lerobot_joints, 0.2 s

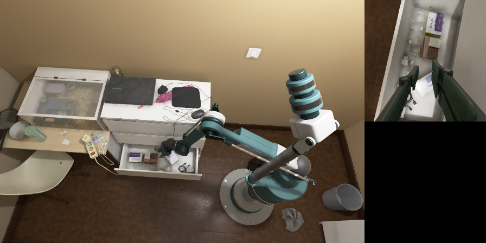R joints -76 69 163 4 72 155, 228 879 546, 1 31 -95, 98 18 7, 35. Torso joints 196. Camera -350 680 2437, 43 2 -90, 7 -100 1
{"j1.pos": -76.1, "j2.pos": 68.8, "j3.pos": 163.4, "j4.pos": 3.8, "j5.pos": 72.4, "j6.pos": 154.6, "grip.pos": 22, "t1.pos": 196.4}

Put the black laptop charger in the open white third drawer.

{"j1.pos": -76.3, "j2.pos": 67.7, "j3.pos": 163.4, "j4.pos": 4.0, "j5.pos": 71.4, "j6.pos": 154.7, "grip.pos": 25, "t1.pos": 196.4}
